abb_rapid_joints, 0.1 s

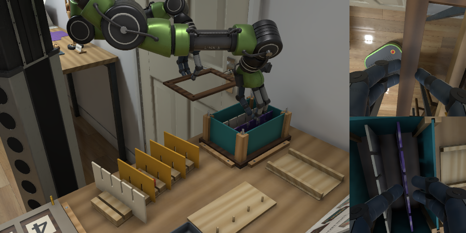R joints -22 39 49 30 -98 57, 633 53 115, 20 2 -98, 79 -60 15, 12, tips 0 -15 146, 12 14 146, -12 14 147. L joints 11 -18 125 28 -79 135, 395 229 143, 0 0 -100, 81 -58 0, 17, tips 0 18 145, 12 -16 146, -12 -17 146. Torso joints 845. Base. Camera 658 -795 566, -26 83 -49, 96 29 -2
T_ROB_R: MoveAbsJ [-22.0,38.9,48.5,30.4,-97.6,57.1], vmax, fine, tool0;
T_ROB_R: g_MoveTo 11.7;
T_ROB_R: Set_thumb [0.0,-15.2,145.5];
T_ROB_R: Set_index [11.5,13.7,146.3];
T_ROB_R: Set_middle [-11.5,13.7,146.6];
T_ROB_L: MoveAbsJ [10.7,-17.6,125.5,28.2,-79.1,135.4], vmax, fine, tool0;
T_ROB_L: g_MoveTo 17.0;
T_ROB_L: Set_thumb [0.0,17.8,144.9];
T_ROB_L: Set_index [11.5,-15.9,146.5];
T_ROB_L: Set_middle [-11.5,-16.6,146.1];
Set_torso [845.0];
Set_base [0.0,0.0,0.0];

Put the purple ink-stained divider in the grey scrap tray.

T_ROB_R: MoveAbsJ [-22.2,39.2,46.7,29.9,-96.1,56.4], vmax, fine, tool0;
T_ROB_R: g_MoveTo 11.9;
T_ROB_R: Set_thumb [0.0,-15.3,145.5];
T_ROB_R: Set_index [11.5,13.8,146.2];
T_ROB_R: Set_middle [-11.5,13.8,146.6];
T_ROB_L: MoveAbsJ [10.7,-17.6,125.5,28.3,-79.1,135.3], vmax, fine, tool0;
T_ROB_L: g_MoveTo 2.0;
T_ROB_L: Set_thumb [0.0,-4.6,134.4];
T_ROB_L: Set_index [11.5,3.6,138.1];
T_ROB_L: Set_middle [-11.5,-1.3,140.6];
Set_base [0.2,0.0,0.0];
